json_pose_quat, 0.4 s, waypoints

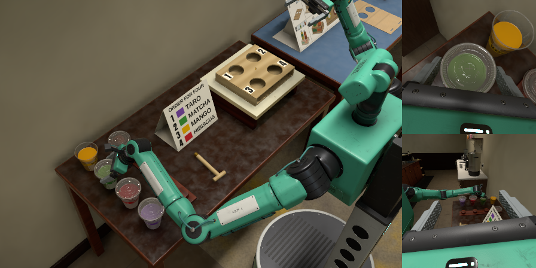R 462 -190 571, 12 99 -7, 98 -11 18, 110. L 734 578 101, 53 44 -72, 64 -77 1, 100. Base. Camera -230 1053 1526, 44 -46 -77, -72 -69 0
{"right": {"position": [0.462, -0.190, 0.571], "rotation": [0.405, -0.501, -0.532, -0.550], "gripper": 0.110}, "left": {"position": [0.734, 0.578, 0.101], "rotation": [0.123, -0.874, -0.315, -0.350], "gripper": 0.100}, "base": [0.000, 0.000, 0.000]}

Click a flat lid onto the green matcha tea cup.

{"right": {"position": [0.465, -0.187, 0.571], "rotation": [0.405, -0.501, -0.533, -0.549]}, "left": {"position": [0.736, 0.578, 0.100], "rotation": [0.122, -0.879, -0.316, -0.337], "gripper": 0.110}}
